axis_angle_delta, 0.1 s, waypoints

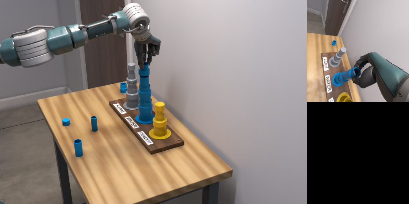R 466 -614 246, -1 0 -100, 96 26 -1, 25, tips 15 26 124, 24 66 125, 6 66 125, -10 43 56, -22 42 51. Base. Camera -598 -1414 796, 72 51 -47, 58 -82 -1

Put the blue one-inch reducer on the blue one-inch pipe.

position: -0.1 0.0 -1.3; rotation: 0.88 -0.10 0.46 0.5; gripper: 1.0; thumb: 0.1 1.3 -0.3; index: -0.1 -0.6 -0.2; middle: 0.0 -0.6 -0.2; ring: 0.1 -0.1 0.0; little: 0.0 0.0 0.0
base: 0.0 -0.1 0.0
